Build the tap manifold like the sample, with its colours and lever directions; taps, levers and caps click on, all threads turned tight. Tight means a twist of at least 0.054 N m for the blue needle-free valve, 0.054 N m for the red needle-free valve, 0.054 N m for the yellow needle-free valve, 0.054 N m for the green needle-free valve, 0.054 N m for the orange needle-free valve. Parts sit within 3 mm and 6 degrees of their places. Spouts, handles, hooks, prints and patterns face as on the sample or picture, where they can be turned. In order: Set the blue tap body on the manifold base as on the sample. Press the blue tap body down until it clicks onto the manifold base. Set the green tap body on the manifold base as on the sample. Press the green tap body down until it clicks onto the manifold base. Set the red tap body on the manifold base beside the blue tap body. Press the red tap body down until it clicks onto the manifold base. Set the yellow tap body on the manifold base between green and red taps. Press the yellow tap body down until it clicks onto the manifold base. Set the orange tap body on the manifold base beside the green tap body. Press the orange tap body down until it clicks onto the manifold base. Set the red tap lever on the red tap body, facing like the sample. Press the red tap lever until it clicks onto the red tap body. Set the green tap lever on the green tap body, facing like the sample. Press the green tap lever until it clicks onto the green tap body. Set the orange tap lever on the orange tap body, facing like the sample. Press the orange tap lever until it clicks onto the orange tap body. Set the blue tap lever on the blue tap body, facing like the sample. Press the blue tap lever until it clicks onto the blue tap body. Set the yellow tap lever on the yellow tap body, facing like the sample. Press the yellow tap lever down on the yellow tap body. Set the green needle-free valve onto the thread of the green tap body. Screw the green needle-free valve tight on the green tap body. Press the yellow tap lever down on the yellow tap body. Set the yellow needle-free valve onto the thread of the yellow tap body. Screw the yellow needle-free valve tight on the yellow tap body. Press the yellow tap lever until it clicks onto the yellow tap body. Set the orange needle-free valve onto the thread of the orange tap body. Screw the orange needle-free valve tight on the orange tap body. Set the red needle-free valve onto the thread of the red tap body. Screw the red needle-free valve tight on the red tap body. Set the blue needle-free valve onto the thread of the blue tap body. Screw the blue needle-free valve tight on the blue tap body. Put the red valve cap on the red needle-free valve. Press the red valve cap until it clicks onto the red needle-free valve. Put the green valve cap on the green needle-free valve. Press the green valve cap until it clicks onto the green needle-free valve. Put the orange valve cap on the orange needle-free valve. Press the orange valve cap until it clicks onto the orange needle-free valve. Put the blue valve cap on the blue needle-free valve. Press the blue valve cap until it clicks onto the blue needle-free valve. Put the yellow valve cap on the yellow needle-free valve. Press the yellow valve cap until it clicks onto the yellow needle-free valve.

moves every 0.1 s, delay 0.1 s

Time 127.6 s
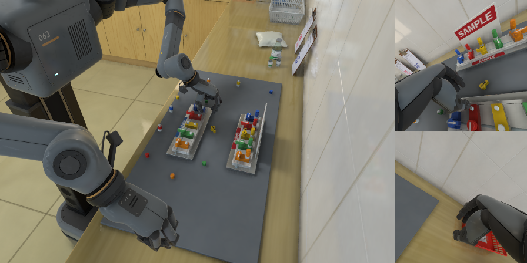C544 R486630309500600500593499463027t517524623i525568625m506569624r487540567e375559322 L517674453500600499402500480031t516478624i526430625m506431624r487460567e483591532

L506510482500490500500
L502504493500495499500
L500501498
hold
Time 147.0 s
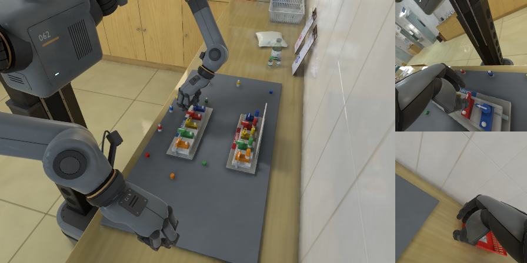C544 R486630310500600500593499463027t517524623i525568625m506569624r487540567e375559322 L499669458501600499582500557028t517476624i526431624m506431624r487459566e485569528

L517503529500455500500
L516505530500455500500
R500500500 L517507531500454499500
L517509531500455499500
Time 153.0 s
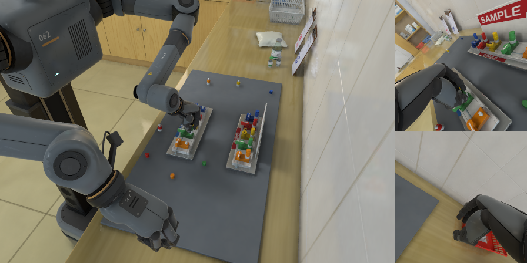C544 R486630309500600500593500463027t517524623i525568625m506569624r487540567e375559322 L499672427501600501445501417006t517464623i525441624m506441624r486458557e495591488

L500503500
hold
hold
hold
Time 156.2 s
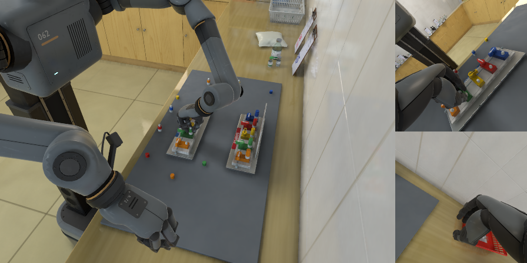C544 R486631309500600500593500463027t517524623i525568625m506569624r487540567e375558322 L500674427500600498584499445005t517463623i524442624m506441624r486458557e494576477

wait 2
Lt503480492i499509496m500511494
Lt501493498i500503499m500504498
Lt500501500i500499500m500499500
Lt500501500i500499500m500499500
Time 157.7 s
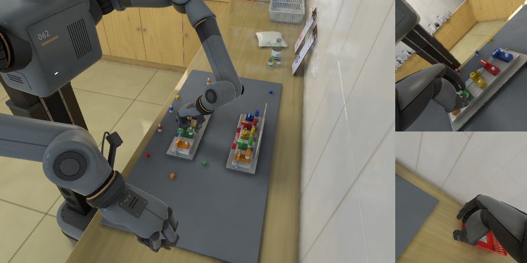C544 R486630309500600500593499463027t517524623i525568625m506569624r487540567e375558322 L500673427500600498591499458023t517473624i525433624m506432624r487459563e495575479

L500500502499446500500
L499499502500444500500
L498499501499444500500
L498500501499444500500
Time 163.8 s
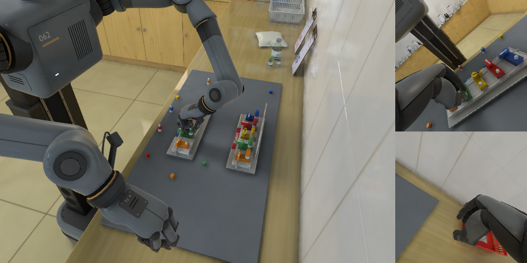C544 R486631309500600500593500463027t517524623i525568625m506569624r487540567e375559322 L500675427500600498594500465005t516463623i524443624m506441625r487458557e495576480

L500499499500501500500t503482493i499508497
L500499499500500500500m500512495
Lt502486495i499506498m500509496
Lt500495499i500502499m500503499
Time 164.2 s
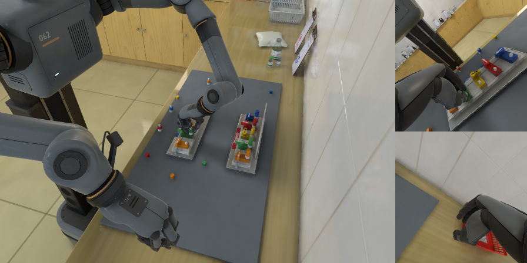C544 R486630309500600500593500463027t517524623i525568625m506569624r487540567e375559322 L500674427500600498592499461005t517463623i524442624m506441625r486457556e495576479

Lt500501500i500499500m500499500
L500500500t500501500i500499500m500499500
L500500500t500502500i500499500m500499500
Li500499500m500499500
Lt500502500i500498500m500498500
L500497500t500506500i501493500m500494499r500501503
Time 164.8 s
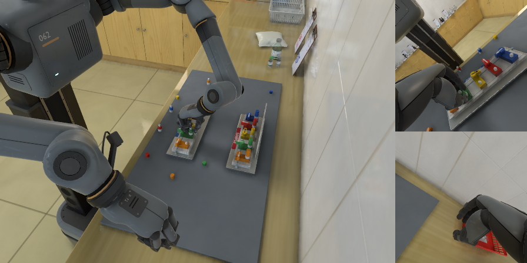C544 R486630309500600500593500463027t517524623i525568625m506569624r487540567e375559322 L500674427500600498592499461011t517467624i525439625m506438625r486457556e495576479

L500494500500498500500i501492500m500493499r500501505
L499496501500490500500i500496500m500497500r500501505
L499499501500480500500r500501505e502498513
L499500501500465500500r500501505
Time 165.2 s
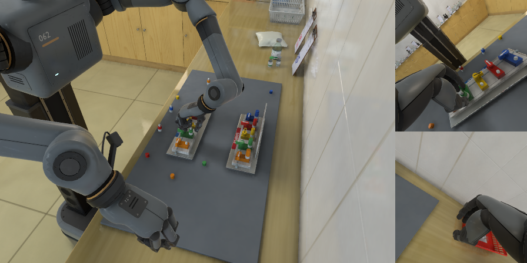C544 R486630309500600500593500463027t517524623i525568625m506569624r487540567e375559322 L500673427500600498596499471023t517472624i525433625m506433625r487458561e495575481

L500500502500453500500i500501500r500501505
L499501502499447500500
L499500501499446500500e496493546
L499499501499445500500
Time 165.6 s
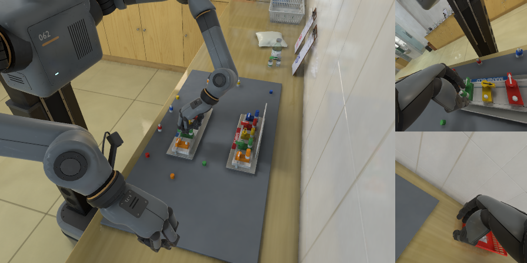C544 R486630309500600500593500463027t517524623i525568625m506569624r487540567e375558322 L500673427501600499592500539022t517472623i525434625m506433625r487460566e495574495

L498499501499445500500
L498500500499445500500
L498500500499446500500
L499500500499445500500
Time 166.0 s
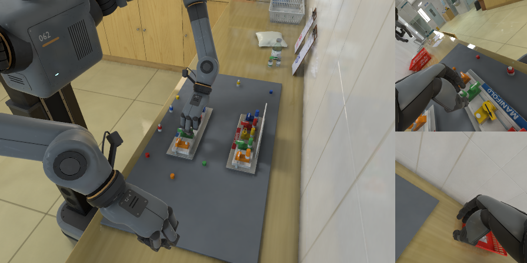C544 R486630309500600500593500463027t517524623i525568625m506569624r487540567e375559322 L500673428501600499534500594022t517472623i525434625m506433625r487459567e491570513

L499499499499445500500
L499499498499445500500e498494501
L499500498500446500500e501512502
L498502500501446500500e505526501
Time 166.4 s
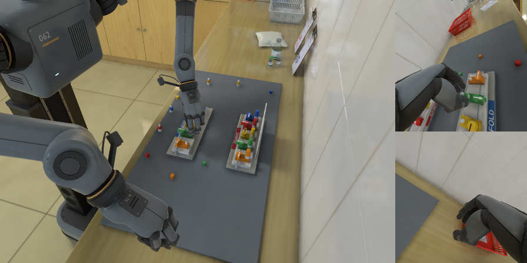C544 R486630309500600500593500463027t517524623i525568625m506569624r487540567e375559322 L500672427500600498455502589022t517472623i525434625m506434625r487459567e489565518

L499501501501446500500
L499500500501445499500e513522470
L499500499501445499500e514517461
L499500498501446499500
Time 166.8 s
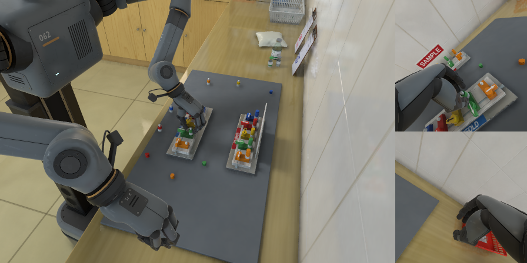C544 R486630310500600500593499463027t517524623i525568625m506569624r487540567e375559322 L499672428500600498404500528022t517472623i525434625m506434625r487459567e492575513

L500500498501446499500e509521458
L500501498501446500500
L500502499501448500500e502520467
L500503500501459500500e500512471
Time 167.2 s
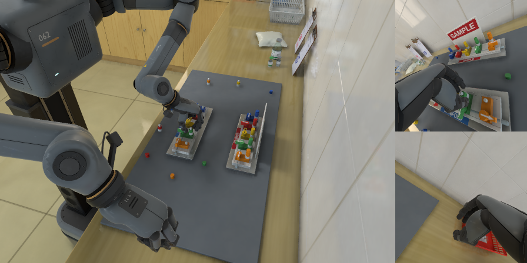C544 R486630309500600500593499463027t517524623i525568625m506569624r487540567e375559322 L499673427500600498413499451022t517472623i525434625m506434625r487459567e496583496

L500502499501472500500
L500501499500485500500
hold
hold
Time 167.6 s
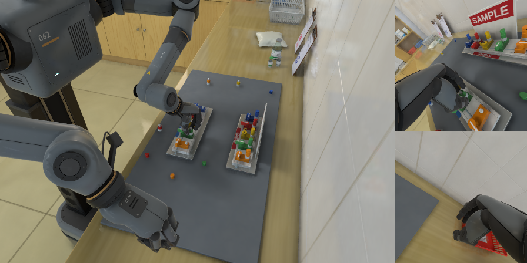C544 R486631309500600500593500463027t517524623i525568625m506569624r487540567e375559322 L499674427500600499436499423022t517472623i525434625m506434625r487459567e496588489

Lt500498500i500502500m500503500
Lt500495500i500504500m500506500
Li500505500
Lt500496500i500505500m500506500
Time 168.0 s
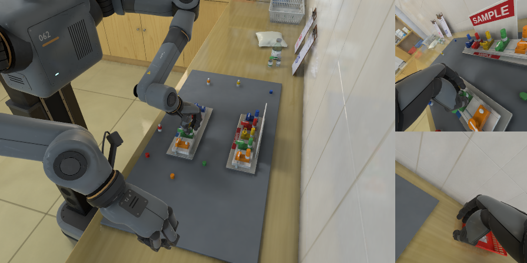C544 R486630309500600500593500463027t517524623i525568625m506569624r487540567e375559322 L499674427500600499436499423016t517469624i525436625m506438625r487459567e496588489

Lt500496500i500505500m500506500
Lt500496500i500505500m500506500
Lt500501500i500503500m500500499
Lt501490497i500504498m500506497r500500499
Lt502479492i499509496m500511494r500500497
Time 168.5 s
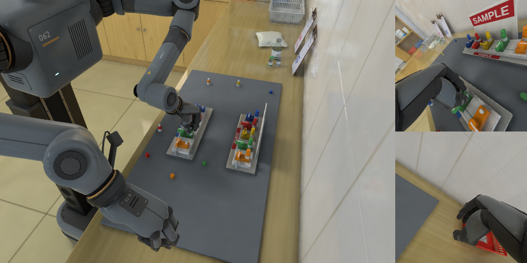C544 R486630310500600500593499463027t517524623i525568625m506569624r487540567e375559322 L500674427500600499436499423009t517467624i525441625m506442626r487459567e496588489

Lt502479492
L500499500500501500500t502482493r500500497
L500499500500510500500t502482493i499509497r500500497
L499499500500521499500r500500497
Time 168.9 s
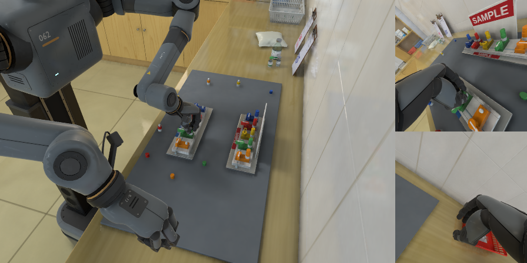C544 R486630309500600500593500463027t517524623i525568625m506569624r487540567e375559322 L499674427500600499435499424005t517464623i524442624m506442625r487459564e496588489

L499499500500535499500r500500497e501485514
L499499500500546500500t501481493m500511495r500500497
L499499501500551501500t502478491i499511496m500513494e498477531
L499500501500553500500t502476490i499512495m500514493r500499498
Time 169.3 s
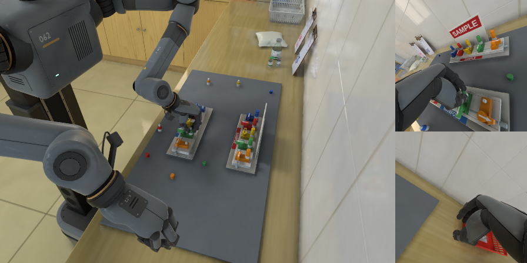C544 R486631309500600500593500463027t517524623i525568625m506569624r487540567e375559322 L499674427501600500407500463005t518464623i524442624m506442625r487459560e496582495

L499500501499553500500t502474489i499513495r500499498e492481539
L499499501499553501500
L499500501500553501500r500499499e487489542
L500500502500553500500
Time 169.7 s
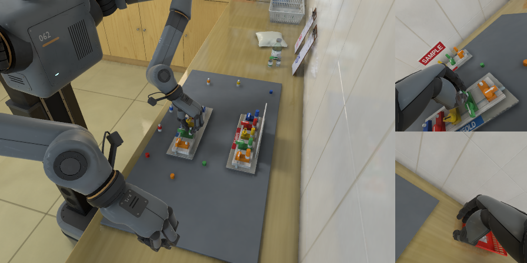C544 R486630309500600500593500463027t517524623i525568625m506569624r487540567e375559322 L499674427501600499409501540005t517464623i524443624m506443625r487458557e493574511

L500500502499553500500
L500500502500553500500
L501500501500553501500
L501500501500553501500
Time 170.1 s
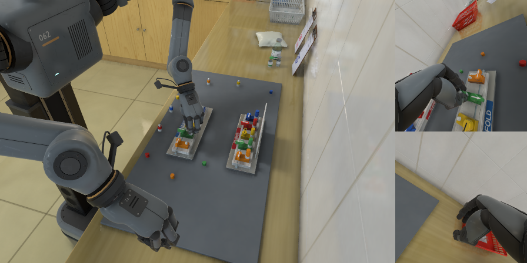C544 R486630309500600500593500463027t517524623i525568625m506569624r487540567e375559322 L499674428502600499466501594005t517464623i524442624m506442625r486458557e488569521

L501500501500553501500e509495472
L501500500500553501500e510506473
L501500500501553500500e510513473
L501500500501553500500e510519470
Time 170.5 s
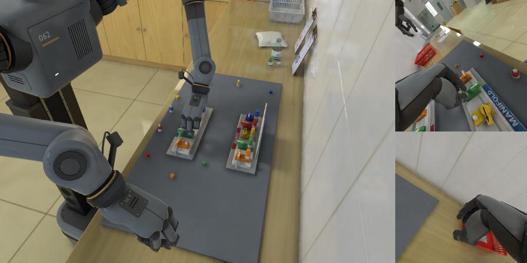C544 R486630309500600500593500463027t517524623i525568625m506569624r487540567e375559322 L500674428501600498543501590004t517464623i524442624m506442625r486458557e492567511

L501500500501552501500
L501500500501552501500
L501500499501553500500t501478491i499512495m500513493
L500499499501551500500t499482493i499510496m500511495r500499499
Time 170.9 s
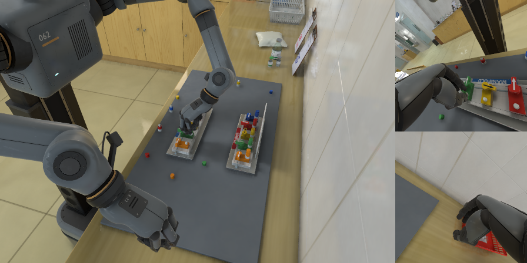C544 R486630309500600500593499463027t517524623i525568625m506569624r487540567e375559322 L500674427500600498595500532004t519463623i525442625m506443625r486458557e495574496

L500499500501540500500t497480492i499514495m500511495
L500499501500528500500t495478490i499516494m500511494
L500499502500515499500t494477489i499517493
L500499502
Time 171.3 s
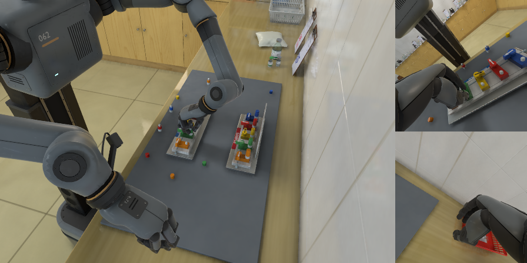C544 R486631309500600500593500463027t517524623i525568625m506569624r487540567e375559322 L500675426500600498596500472002t523462623i525440625m506446624r486457556e495576481

Lt493478490i499518493
Lt492478490
Lt493483493i499513495m500507496
Lt497494498i500505499m500502499
Lt500501500i500499500m500499500
Lt500501500i500499500m500498500
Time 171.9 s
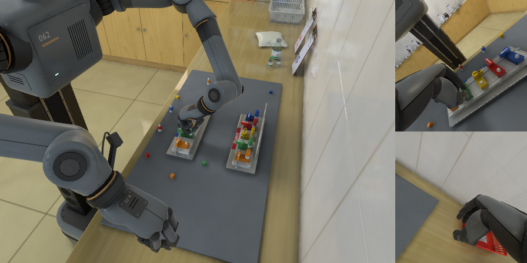C544 R486630309500600500593500463027t517524623i525568625m506569624r487540567e375559322 L500675426500600498595499468002t524462623i525439625m506446624r486457556e495576480

Lt499502500i500499500m500498500
Lt499502500i500498500m500497500
Lt498505500i500496499m500493500r500501502
Lt496506500m500490500r500502506
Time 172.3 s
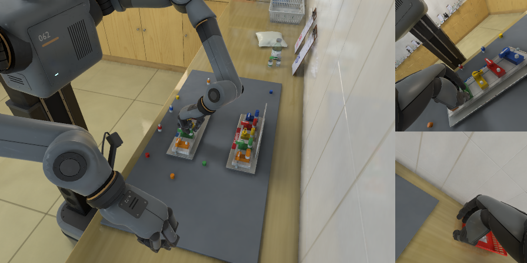C544 R486631309500600500593500463027t517524623i525568625m506569624r487540567e375559322 L500674426501600498595499468007t524464623i525437625m506444624r486457556e495576480

Lt495505501i500499500m500491500r500503506
Lt496503501i500501500r500502507
Lt497499500i500502500m500502500r500501506
L499496499t498497500i500504500
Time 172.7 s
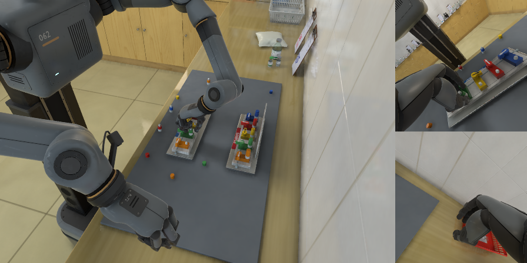C544 R486630310500600500593499464027t517524623i525568625m506569624r487540567e375559322 L500674427501600498595499468020t519470624i525435625m506434624r487460563e495576481

R499500499 L499492499m500504500
R499499500 L500485500500497500500i500501500m500500499
L499482502499492500500t500494498i500503499m500502499r500500498
L499485505499481501500t500499500i500501500m500500501r500499500
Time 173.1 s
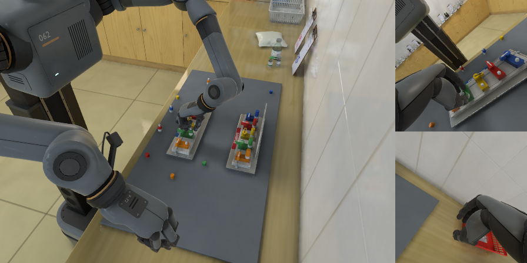C544 R486630309500600500593500463027t517524623i525568625m506569624r487540567e375559322 L500671427501600499595499470013t517468624i525438625m506437624r487460567e495573482

R500500501 L499492507498470501500t500497499i500503499m500502500r500500499e500490531
R501500501 L499497508498463501500t501495498i500504499m500503499r500500497e499494538
L498499509498459501500t500502500i500499500m500501500r500500501e496494545
L497501509497458501500t500504501
